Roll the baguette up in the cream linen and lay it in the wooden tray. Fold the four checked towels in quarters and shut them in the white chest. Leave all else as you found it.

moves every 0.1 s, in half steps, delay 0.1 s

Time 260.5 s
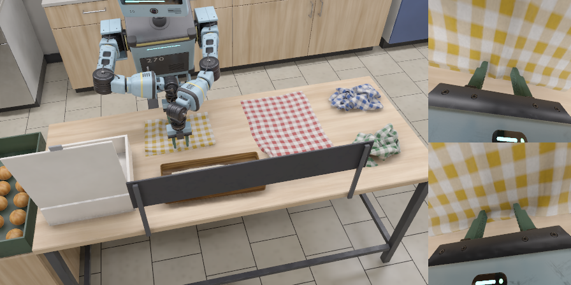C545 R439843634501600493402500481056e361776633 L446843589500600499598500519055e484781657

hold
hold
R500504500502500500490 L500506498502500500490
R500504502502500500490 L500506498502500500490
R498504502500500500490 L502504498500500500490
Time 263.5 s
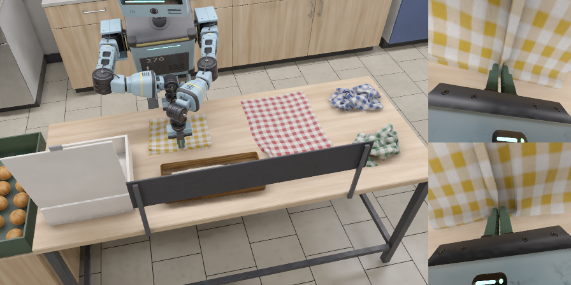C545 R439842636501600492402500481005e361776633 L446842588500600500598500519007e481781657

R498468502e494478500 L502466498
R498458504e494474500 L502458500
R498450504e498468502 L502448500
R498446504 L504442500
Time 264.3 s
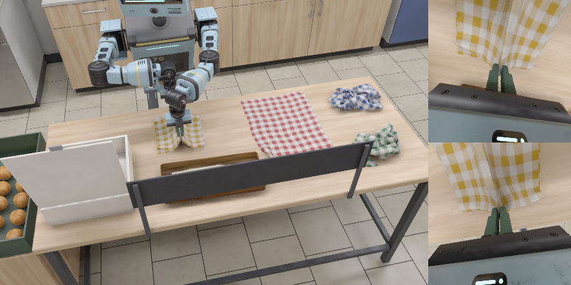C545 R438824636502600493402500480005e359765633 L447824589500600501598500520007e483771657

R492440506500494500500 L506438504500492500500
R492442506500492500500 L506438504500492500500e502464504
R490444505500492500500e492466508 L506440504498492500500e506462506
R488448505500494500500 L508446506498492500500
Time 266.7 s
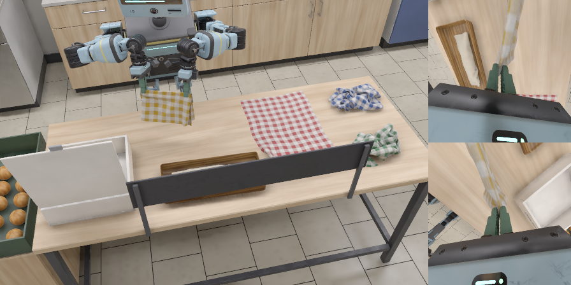C545 R411777610502596474480474405005e337746640 L457777603491596475520526594007e515747669

R483482451488470501500e484498505 L493480514492468500500
R484484457488470501500 L493484512492468500500
R486486463490472501500 L496488508490470499500
R490492471490472503500 L500490506490468499500
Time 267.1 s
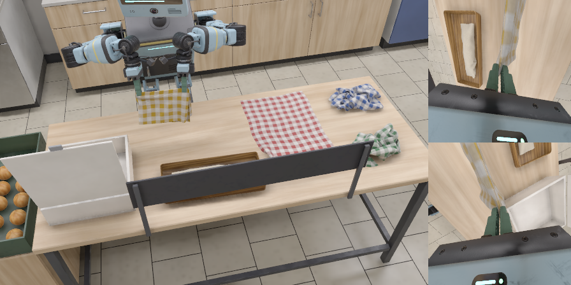C545 R408773601507594468500468405005e334746641 L455773605496595468501532595007e515744671

R493494480490472503500 L504494502492470500500e498482508
R495498488494484502500 L506496500496480500500
L506498500
L506502500500498498500
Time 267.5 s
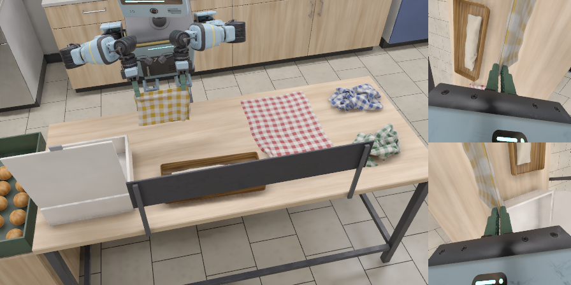C545 R408772597513593465518463409005e331748642 L454772606501593462482537591007e514741672

hold
L506500498
hold
hold
hold
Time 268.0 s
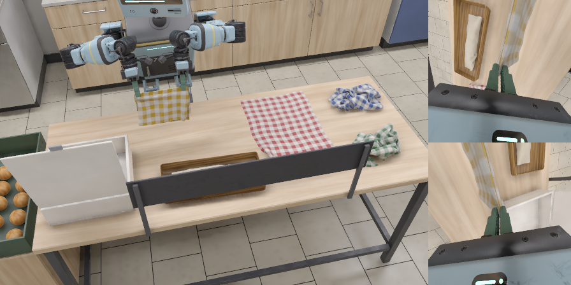C545 R408772597513593465518463409005e331748642 L454772606501592462482538591007e514741672

hold
hold
hold
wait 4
B500499500
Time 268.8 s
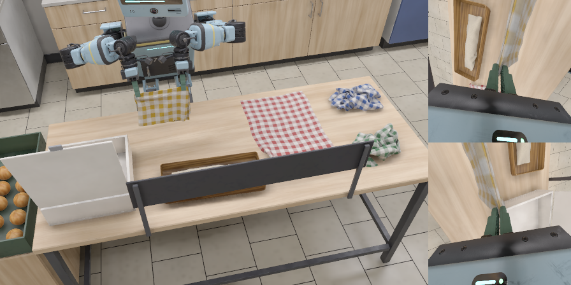C545 R408772597513593465518463409005e331748642 L454772606501593462482538591007e514741672

B502496500
B505492500
R492502496500502502500 B507489500
B509485500
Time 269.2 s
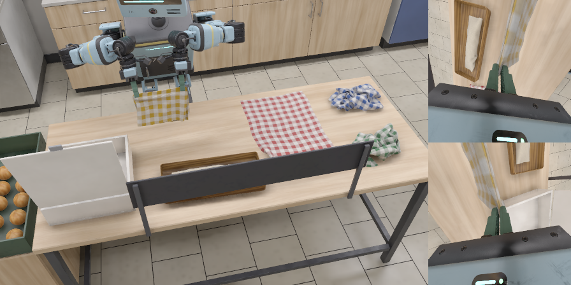C545 R406772596513593465518463409005e330748640 L452772605501592462482538591007e513741671

B512481500
B514478499
B515475499
B517472500
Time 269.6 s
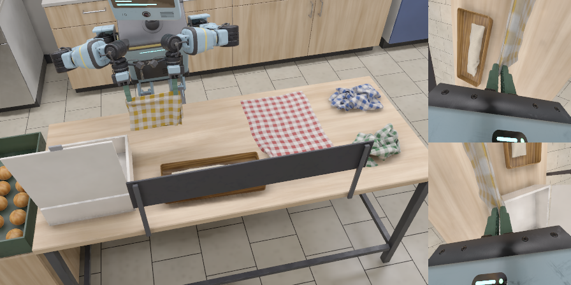C545 R399772590513593465518463409005e323748634 L446772599501592462482538591007e506741664

B519470500
B520468499
L506502498 B521466499
B522464500
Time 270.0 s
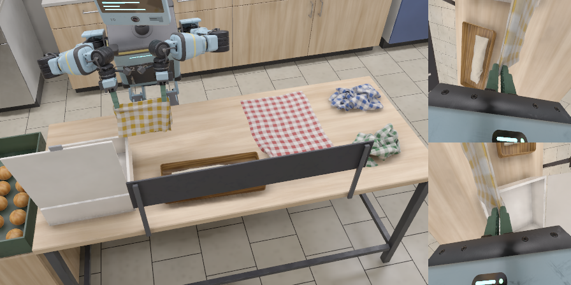C545 R388772579513593465518463409005e312748624 L434772588501592462482538591007e495741654

B524463500
B524462499
B524462499
B523462500
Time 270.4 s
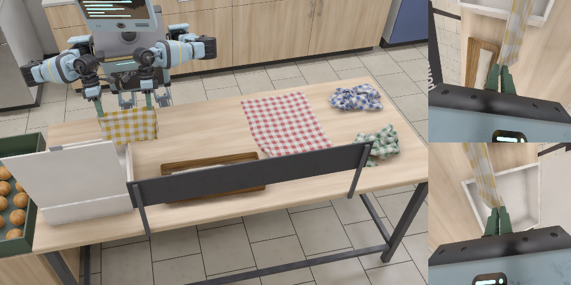C545 R372772564513593465518463409005e297748611 L418772573501593462482537591007e481741640

B523462500
B523463499
B523464499
B522465499
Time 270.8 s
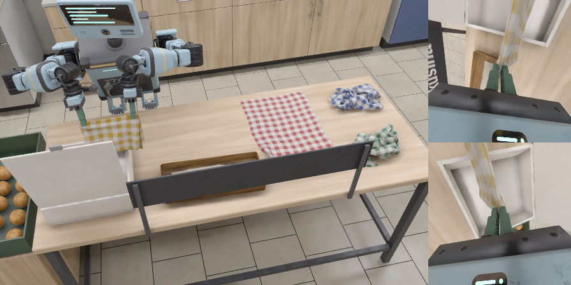C545 R359772553513593465518463409005e283748598 L405772562501592462483538591007e466741627

B521467500
B520468500
B517471500
B516474499
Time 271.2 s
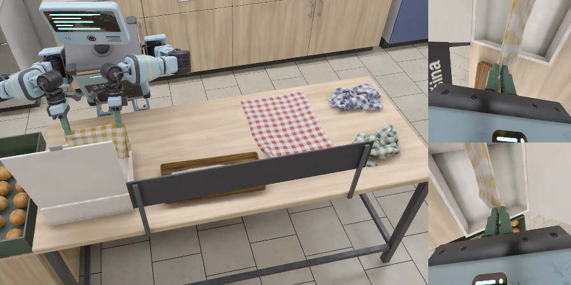C545 R345772540513593465518463409005e270748586 L391772548501593462483537591007e453741615

B514477499
B512481500
B510484500
B508487500
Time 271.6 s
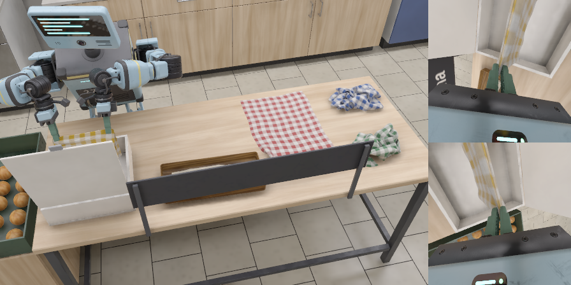C545 R336772532513593465518463409005e261748578 L382772541501593462483537591007e444741607

B506490500
B504494500
hold
hold
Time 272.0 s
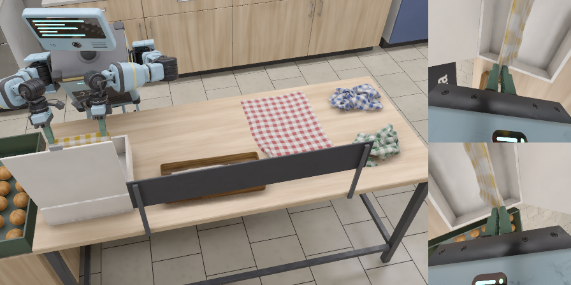C545 R333772529513593465517463409005e257748575 L379772538501593462483537591007e441741603

hold
hold
hold
R494502498
